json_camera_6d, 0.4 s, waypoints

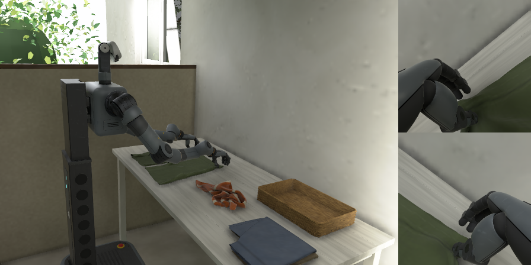R 136 199 2022, 18 84 51, 77 -44 45, 31, tips 17 24 123, 26 73 125, 6 71 124, -15 75 122. L -38 116 2293, 27 88 39, -86 41 -31, 34, tips 17 -22 124, 26 -73 126, 6 -72 125, -15 -74 122. Base. Camera 1548, 4 -96 -27
{"right": {"position": [0.136, 0.199, 2.022], "rotation": [-0.607, -0.309, 0.732, 0.773, -0.443, 0.454], "gripper": 0.031, "thumb": [0.017, 0.024, 0.123], "index": [0.026, 0.073, 0.125], "middle": [0.006, 0.071, 0.124], "ring": [-0.015, 0.075, 0.122]}, "left": {"position": [-0.038, 0.116, 2.293], "rotation": [0.430, 0.251, -0.867, -0.861, 0.405, -0.309], "gripper": 0.034, "thumb": [0.017, -0.022, 0.124], "index": [0.026, -0.073, 0.126], "middle": [0.006, -0.072, 0.125], "ring": [-0.015, -0.074, 0.122]}, "base": [0.000, 0.000, 0.000]}

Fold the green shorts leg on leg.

{"right": {"position": [0.135, 0.201, 2.022], "rotation": [-0.605, -0.314, 0.731, 0.775, -0.441, 0.453], "gripper": 0.055, "thumb": [0.018, 0.006, 0.123], "index": [0.026, 0.078, 0.125], "middle": [0.006, 0.078, 0.124], "ring": [-0.016, 0.077, 0.121]}, "left": {"position": [-0.038, 0.118, 2.293], "rotation": [0.430, 0.254, -0.867, -0.862, 0.401, -0.310], "gripper": 0.050, "thumb": [0.017, -0.012, 0.124], "index": [0.026, -0.078, 0.125], "middle": [0.006, -0.078, 0.125], "ring": [-0.016, -0.078, 0.121]}, "base": [0.000, 0.000, 0.000]}
